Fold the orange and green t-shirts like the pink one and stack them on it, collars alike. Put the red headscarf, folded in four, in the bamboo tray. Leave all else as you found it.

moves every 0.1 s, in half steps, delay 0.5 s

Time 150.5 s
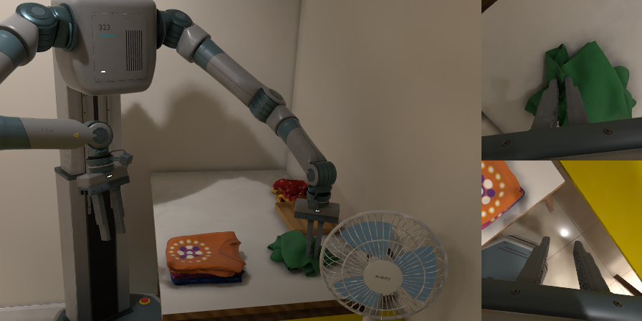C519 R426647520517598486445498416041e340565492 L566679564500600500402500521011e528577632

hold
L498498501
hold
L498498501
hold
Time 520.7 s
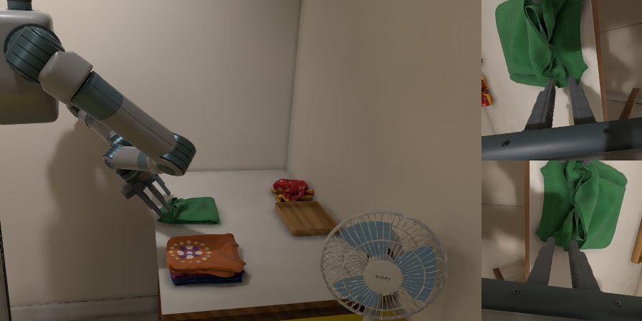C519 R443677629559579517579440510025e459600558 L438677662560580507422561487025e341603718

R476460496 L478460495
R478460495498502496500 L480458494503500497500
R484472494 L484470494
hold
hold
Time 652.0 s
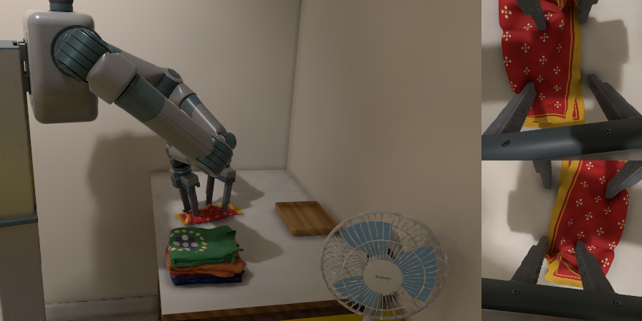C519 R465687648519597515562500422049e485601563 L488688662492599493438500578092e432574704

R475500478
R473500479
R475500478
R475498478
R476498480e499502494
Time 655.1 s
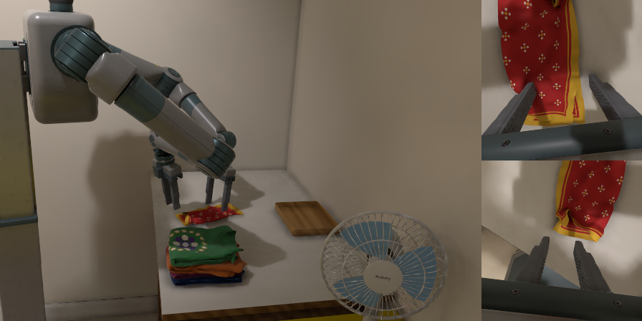C519 R450675636513598511562500422043e487601558 L487686662492599493438500578092e432573705

R508508507500500500500 L484494461491502513500
R507508506500500500497 L479494448491500513488
R506508504 L474494439491500513500
R506508504 L474496439490500511488
R504508505 L479496448490500511500
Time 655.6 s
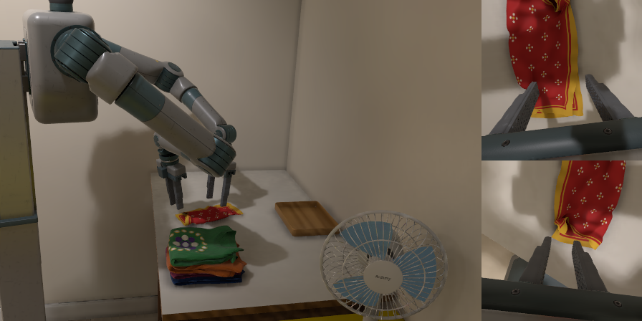C519 R453677638513599510562500422034e487600559 L487680661491599493438500578069e433569706

R503510503 L483498462492500510500
R503512503 L490500478495500509500
R503514503 L493504490
R503516503 L498510496
R503518501 L497516499e503508488
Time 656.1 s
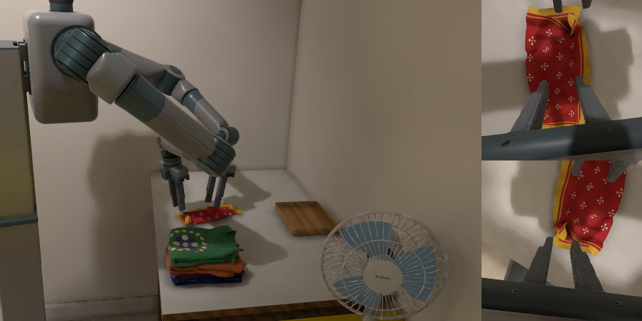C519 R455679640513599510562500422031e487600560 L483680650482597485438500579045e435572702

R500520500 L497522499
R500520500 L497526499
R500520500 L497530499
R502520499 L500530500
R500514500 L500520500
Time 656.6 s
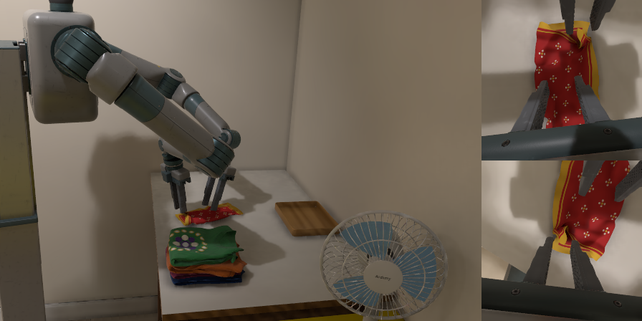C519 R456682641513599510562500422031e486601560 L482681646477596482438500579045e435574699

hold
L497502499
hold
hold
hold
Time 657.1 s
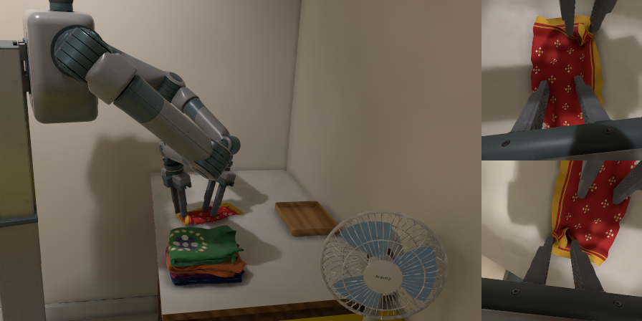C519 R456687641513599510562500422031e484603560 L482687646477596482438500579045e435578696

hold
R499498498500500500490
R499498498500500500490
R497498499500500500503
hold
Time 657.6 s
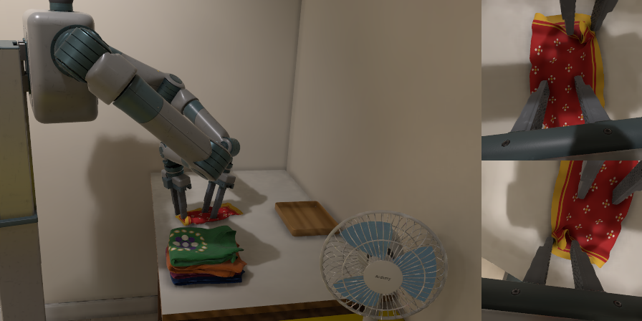C519 R457687641513599510562500422031e484603560 L482688646477596482438500579045e435578696

R497498499500500500492
hold
hold
hold
R500498500500500500495
hold
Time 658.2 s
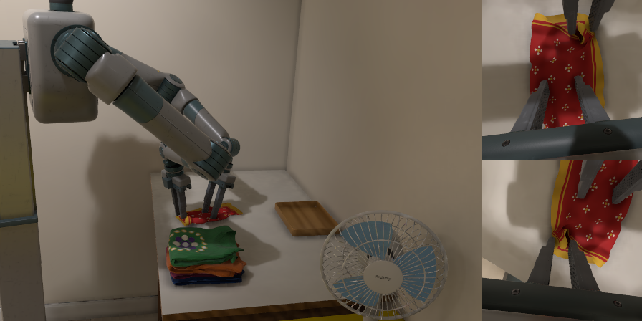C519 R456687641513599510562500422024e484603560 L482688646477596482438500579045e435578696

hold
R497498499500500500496
hold
R497498499500500500495
hold
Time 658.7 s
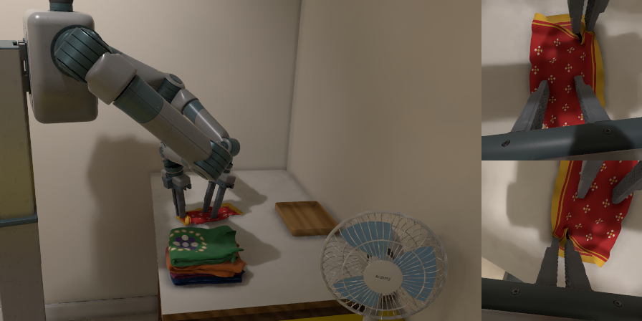C519 R456687641513599510562500422011e484603560 L482688646477596482438500579045e435578696

hold
hold
hold
hold
hold
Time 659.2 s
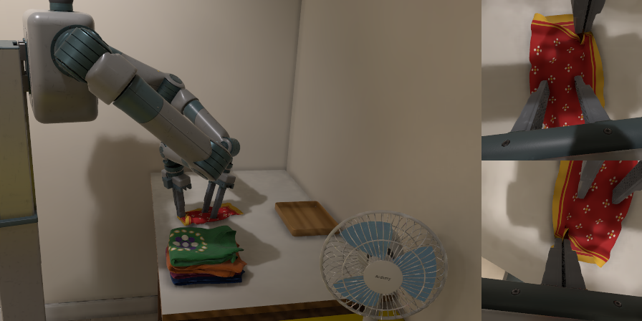C519 R456687641512599510562500422002e484603560 L482688646477596482438500579045e435578696

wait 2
R497496499500504500500e502496505
R496494500500512500500e501498506
R494490501500516500500
R493490499499518498500
R493490499499518498500
R491492500499520498500
R489496501501524497500
R489498501503528497500
R489500501502532495500
R490498502504532494500
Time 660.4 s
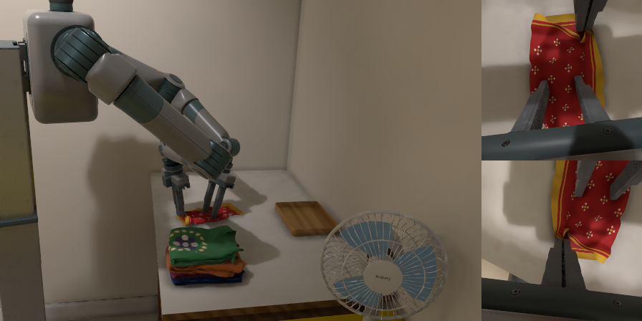C519 R456686641513599509556500417002e484603561 L482688646477596482438500579045e435578696

R490498502504532494500
R490498502504532494500
R488498503504534494500e476516515
R488500503502534495500
R489500505503534492500
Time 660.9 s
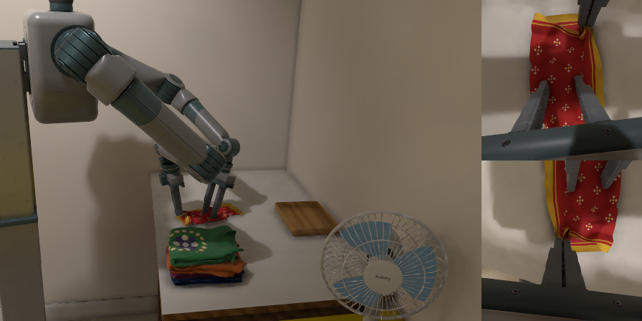C519 R454685641517598506537499407002e479608562 L482688646477596482438500579045e435578696

R488500503502532495500
R487500506504532494500
R487500506504532494500
R488500503502526495500
hold
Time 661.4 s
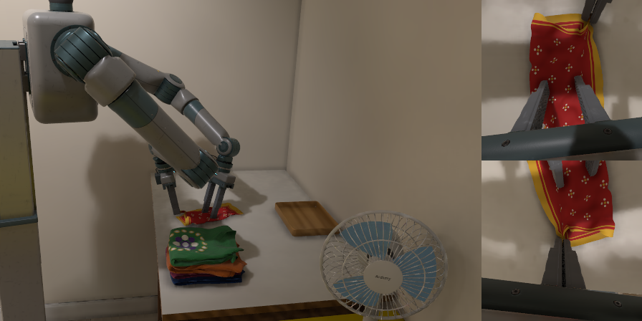C519 R452686642523597503512501401002e473612565 L481688646477596482438500579045e435578696

hold
L499498498
hold
hold
hold
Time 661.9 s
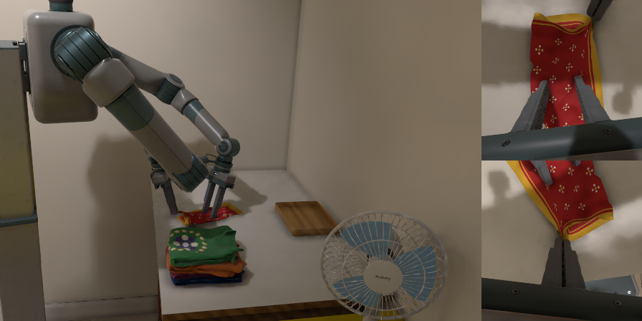C519 R449686643527596500490502401002e467616567 L481688646477596482438500579045e435578696

hold
R500500500500500500510
R502502499500500500507
R503504501
R502502499500500500503
R500502500
R497500499500500500504
hold
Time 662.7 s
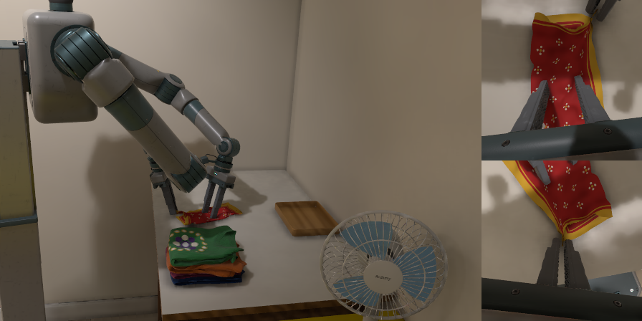C519 R450686643527596499489502401009e467616567 L482688646477596482438500579045e435578696

R497498499502500499504
R497498499
R497496499500498500500
R497490499498492501500
R499482498495484504500
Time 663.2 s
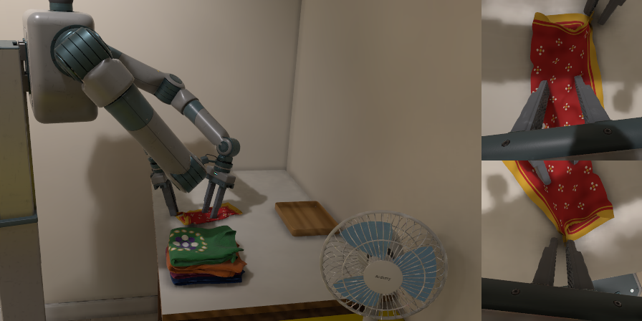C519 R450687644527596499489502401016e467616567 L482688646477596482438500579045e435578696

R500474496495480504500e528476505
R500466496494476505500
R500466496494476505500
R500472496494476507500
R504484494492474506500
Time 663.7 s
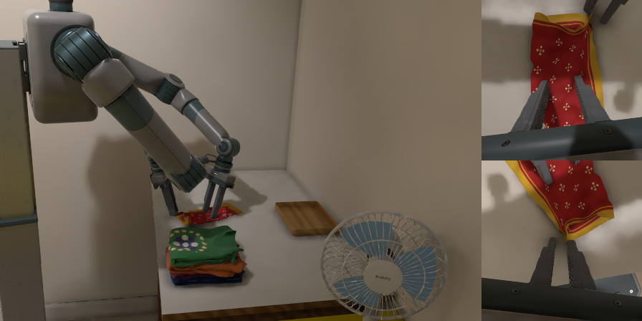C519 R449686644526596500493502400020e468616567 L482688646477596482438500579045e435578696

R508492494489470505500
R514498492487468506500
R521500493487468506497
R524502491485468507500
R524502491485468507500
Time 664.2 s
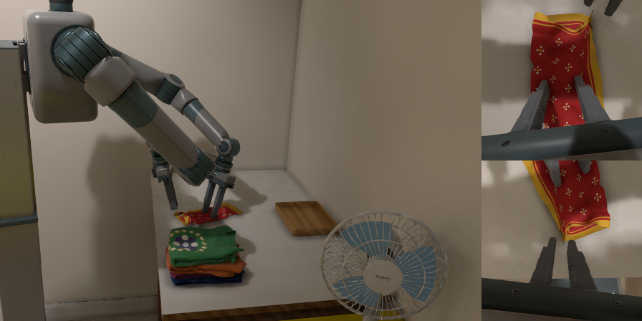C519 R450680643522597500511497401020e474611568 L482688646477596482438500579045e435578696

R518502492485466507500
R515504493486468504500
R507504497e511482515
R502508499496490502500
R500510500
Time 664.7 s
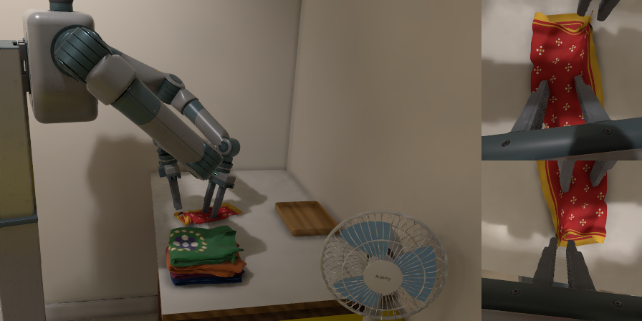C519 R454680642519598495536488407017e478605569 L482688646477596482438500579045e435578696

R497516499
R497518499
R497522499
R499524498
R499524498500500500511
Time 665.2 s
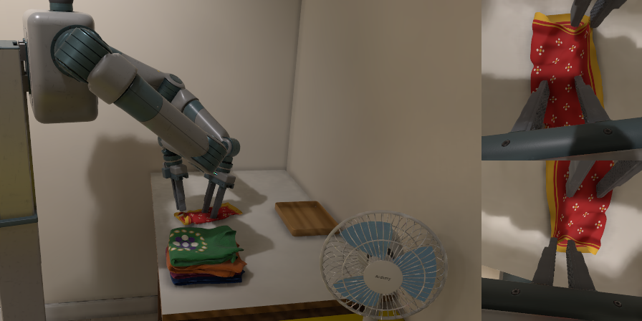C519 R457681641518598491549484414017e481602571 L482688646477596482438500579045e435578696

R502518495503500501500
R503508492508500503510
R504502489509500505500
R505502487509500505509
R505500487506500504500
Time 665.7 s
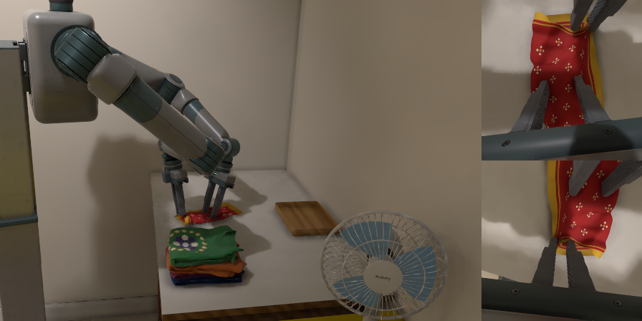C519 R456686641517598491549484414017e479604571 L482688646477596482438500579045e435578696

R506500489505500502509
R506500489505500502500
R506500489505500502508
R507500486
R507500486503500501509
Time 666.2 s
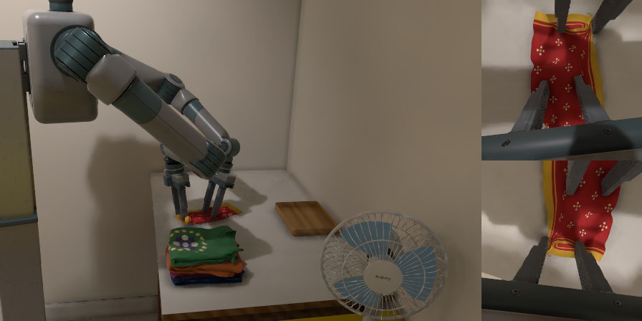C519 R457688639514599497550490414046e481605565 L482688646477596482438500579045e435578696

R506500489
R504500489501498502509
R506500489
R505500487500500500509
R505500487502500499500
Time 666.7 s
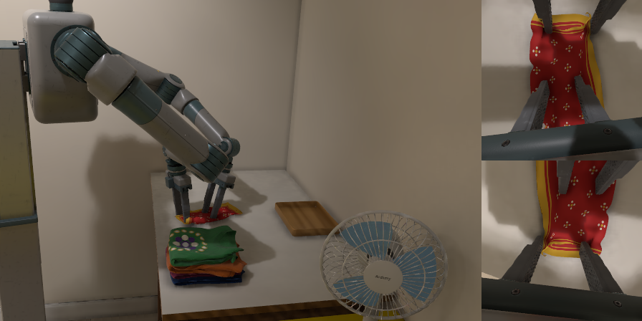C519 R459688637513599500550493413071e482605561 L482688646477596482438500579045e435578696

R505500487502500499508
R506500489
R506500489500500500509
R504500489
R506500489500500500505e509492491
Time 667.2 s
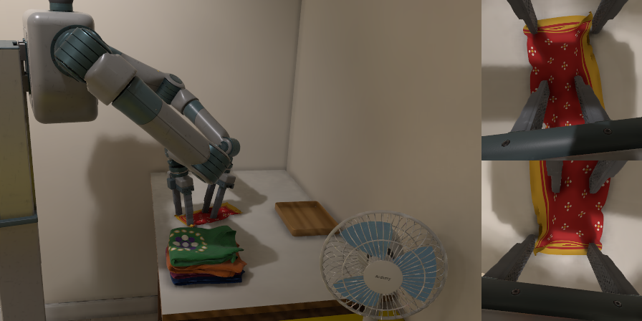C519 R460688634512599501550495414090e484605557 L482688646477596482438500579045e435578696

R505500487
R506500489500500500500
hold
R500498496
R499488498
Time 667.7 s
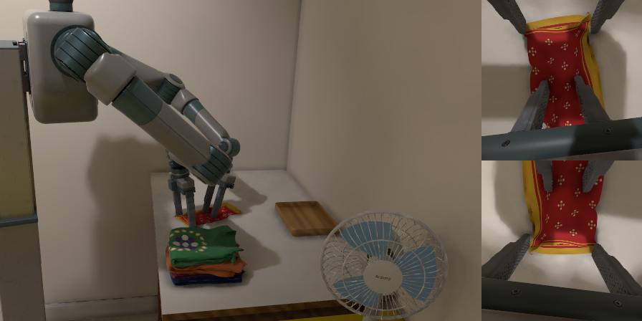C519 R462688632511599502550496414112e485604553 L482688646477596482438500579045e435578696

R499476498
R497464499
R497462499
R497462499
R500464500
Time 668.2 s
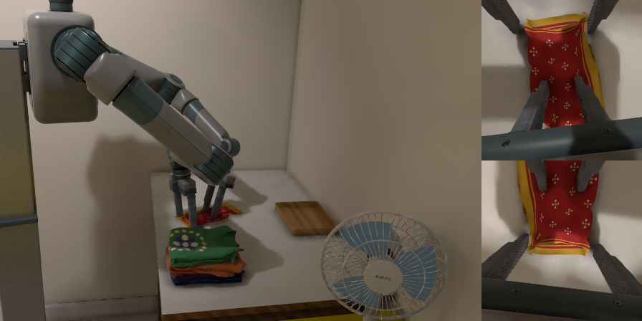C519 R463688631511599502550496414112e486604552 L482688646477596482438500579045e435578696

R500462500
R499464498
R497476499
hold
hold
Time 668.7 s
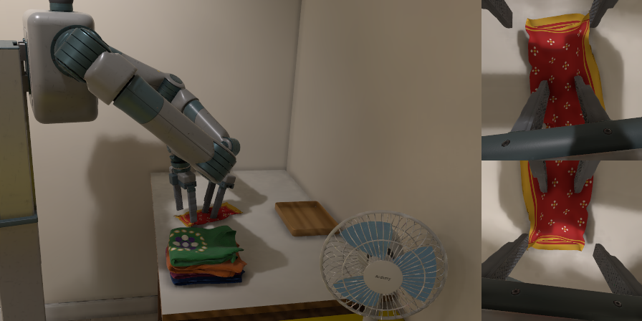C519 R462680631511599502550496414112e488601552 L482688646477596482438500579045e435578696

hold
R508490490500498500497 L497484499500494500500
R520482480500494500496e520478480 L497472499500490500500
R529474472499492498500e526470471 L498462501499486498500
R531474471499492498500e526470471 L497462499500484500500
R530474469499492498500 L499466498500484500500
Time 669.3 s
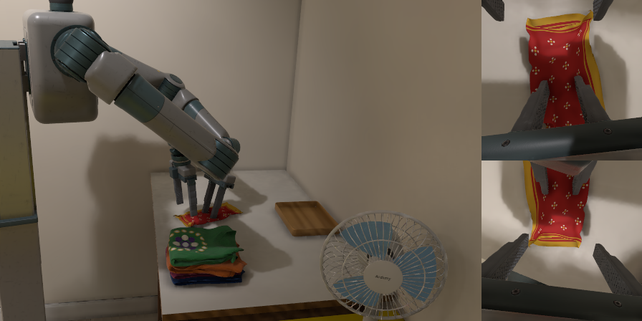C519 R462676631511599502550496414112e489600552 L482688646477596482438500579045e435578696

R530474469500492500496 L499470498500484500500
R530474469500492500500 L498476501502478499500
R530476469497492499500 L498480501504470498500e495484518
R529474472497492499500 L501484502507464497500
R529474472497492499495 L502486505509462496497
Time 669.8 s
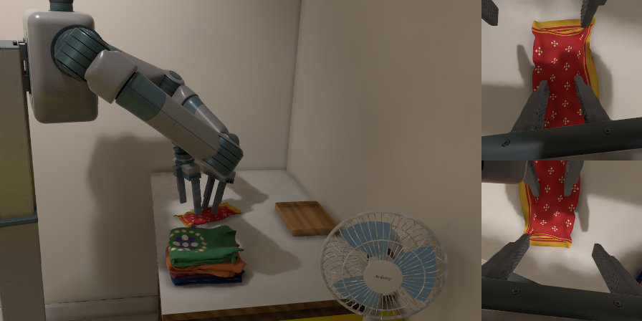C519 R468672626512599502554496416108e494595546 L481682646479596480432500573045e434574701

R529474472500492500500 L503486507509462496500
R529474472500492500500 L506486508507462497500
R531474471499492498500 L509486509507464497500
R531474471499492498496 L509488511508464499500
R530476469499492498500 L510488513510464498500e501484506
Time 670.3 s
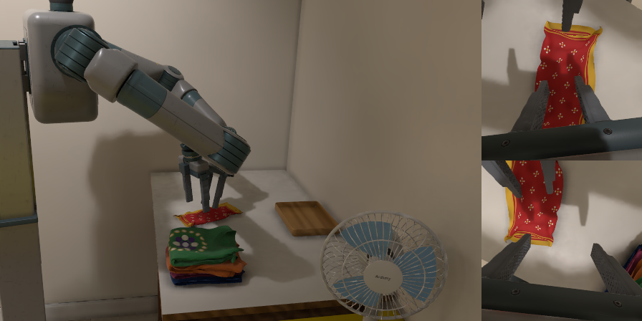C519 R474666620512599502559495420099e498589539 L482678646485597480418499557043e433570706

R530476469499492498500 L511488515509462496497e504486505
R530474469497492499500e515466469 L515488518509462496500e502486505
R529474472497492499496e514466472 L515490518507462497500e502492504
R529474472497492499500e513466470 L518490520507462497500
R529476472500492500500 L519492522509462496500
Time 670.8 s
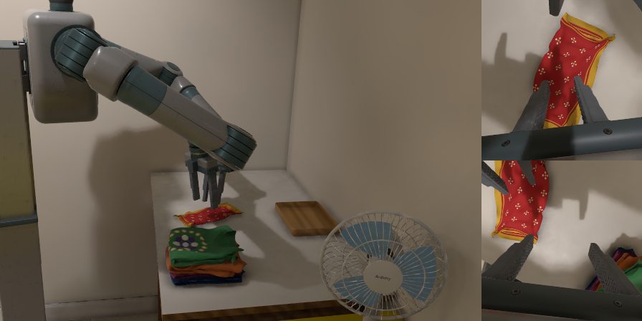C519 R481661613512599503564494424095e501583531 L484675648492598482405498532042e432568708

R529474472500492500500 L520492524509462496500
R531474471499492498496 L520492524510464498497
R530474469497492499500 L521492526508464499500
R528474470497492499497 L523492527509464496500
R529474472499492498500 L525494530509462496500
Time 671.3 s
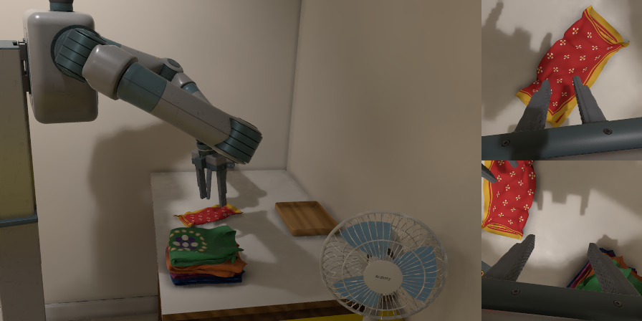C519 R488656607513599503569493428091e503577524 L488673652499599487400499503039e432565710

R529474472499492498500 L525494530509462496500
R529474472499492498500 L527496531509462496500
R531474471500492500496 L527496531509462496500e513498485
R531474471500492500500 L528496533509462496497e516500482
R529476472497494499500 L528496533507466497500e516500482
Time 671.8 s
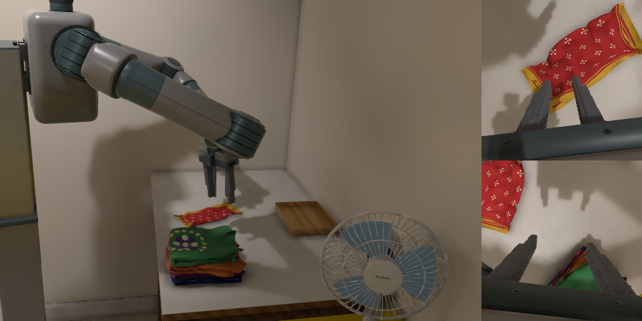C519 R495651600513599503573492432084e504571516 L493672658504600495403502475036e432564710

R518482481497496499500 L520496524505476498500
hold
hold
hold
hold
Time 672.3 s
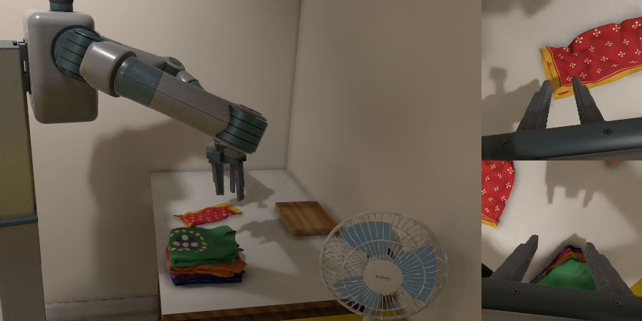C519 R502645594513599504577492437080e504565508 L499671665507600503414507449033e434563707

hold
hold
L502514499498500501500
L506528499497502503496
L508540499497504503500
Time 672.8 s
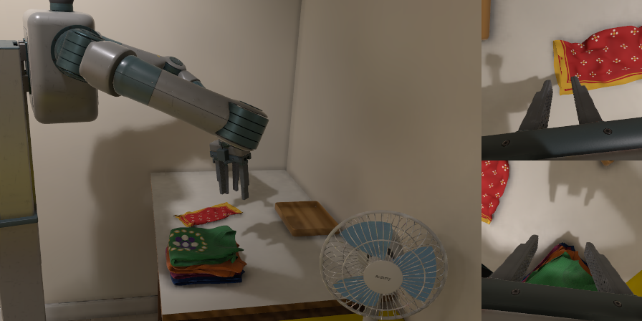C519 R504644592514599503578491438080e505564507 L501671667507600505419509442033e435563707

L508538499497504503497
L504534500497504503500
L502530499497504503500
L500526500
L500522500
L498522501
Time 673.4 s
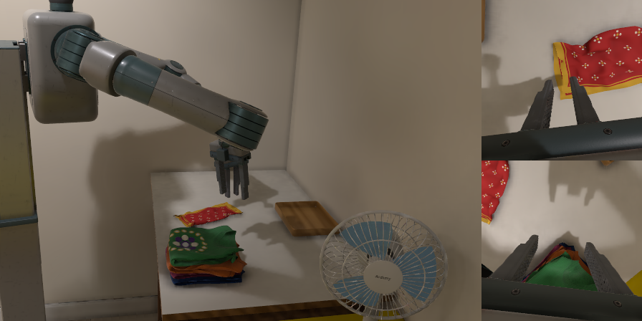C519 R504644592514599503578491438080e505564507 L503676667505600504418506444026e436566704

L497520499
L498518501
L497516499
L496516502
L496514502
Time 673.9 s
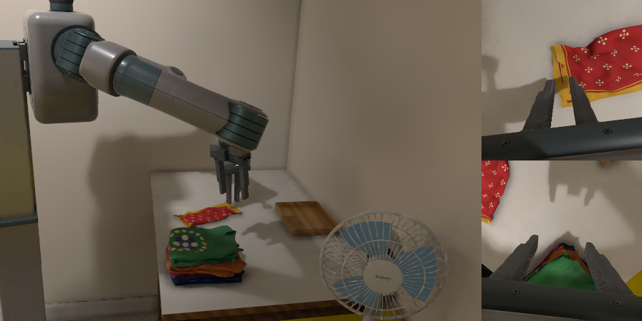C519 R504644592514599503578491438080e505564507 L504683667503600502417504445026e436573700

L496510502
L498506501
hold
L498500501
hold
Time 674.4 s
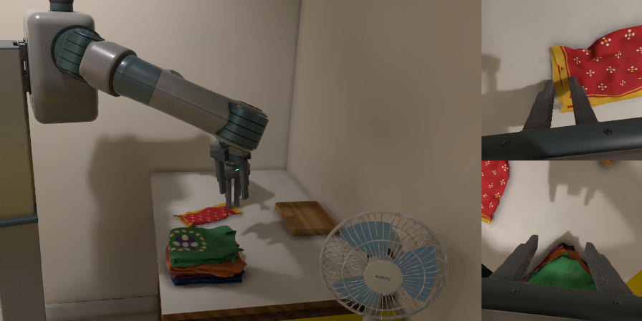C519 R504644592514599503578491438080e505564507 L504688667503600502416504445026e436576698

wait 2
L496500500
L495500498500500500497
L493498499500500500497
L493498499500500500494
L493498499
L495498498500500500497
L495498498
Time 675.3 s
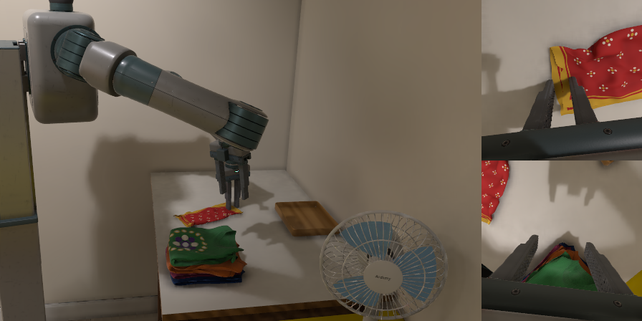C519 R504644592514599503578491438080e505564507 L504689667503600502416504445026e436576697

L495498498500500500497
L493498499
L493498499499500498497
L493498499e504496498
L495498498500500500497e503494497
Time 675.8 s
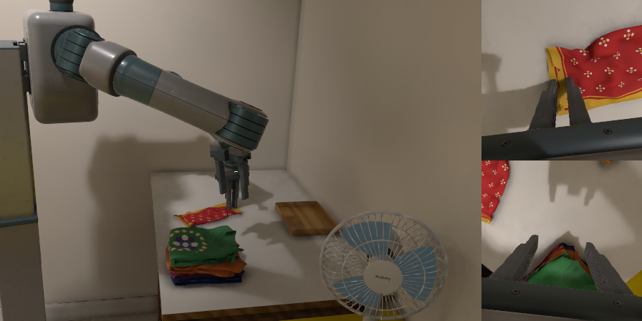C519 R504644592514599503578491438080e505564507 L503689666503600502416504445015e436576697

L495498498
L495498498500500500506
L495498498
hold
hold
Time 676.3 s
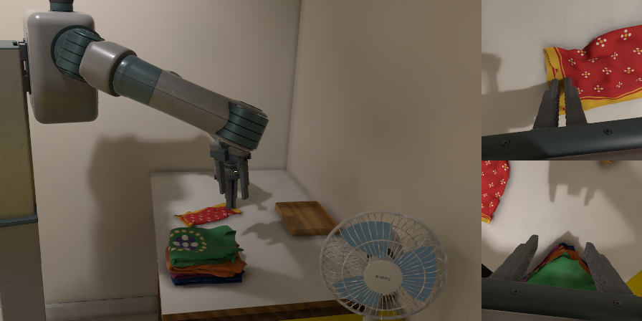C519 R504644592514599503578491438080e505564507 L502689666503600502416504445003e436575698

L496498500500500500497
hold
L498498501500500500506
L498498501
L498498501500500500495
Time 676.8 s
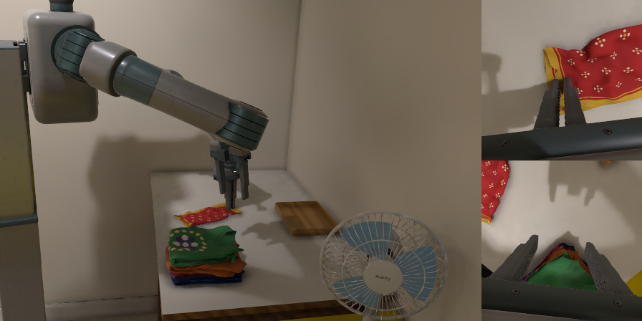C519 R504644592514599503578491438080e505564507 L502689665503600502416504445008e436575698

hold
hold
hold
hold
hold
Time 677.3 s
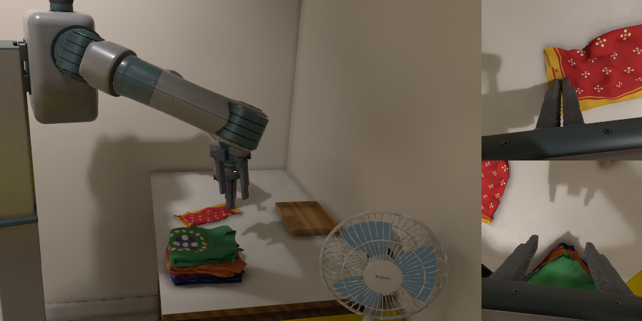C519 R504644592514599503578491438080e505564507 L502689665503600502416504445000e436575698

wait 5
L496498502
hold
hold
L498492501
L498486501500500500510
L498484501500500500506
L496484500500500500511
L496486500498500501500
L498484501497500503507
L498486501
L499486503495500504508
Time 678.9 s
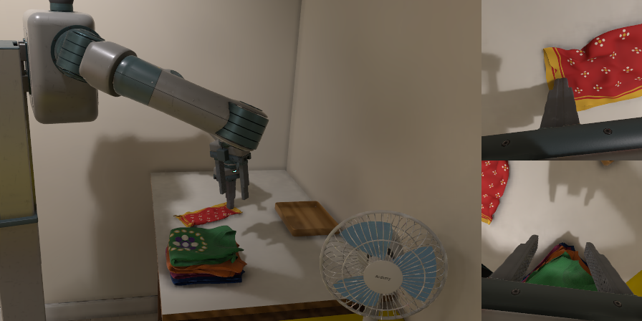C519 R504644592514599503578491438080e505564507 L502687666503600502416504445010e436574699

L499486503497500503500
L500486504495500504508
L499488503498500505500
L499490503498500505500
L501492502
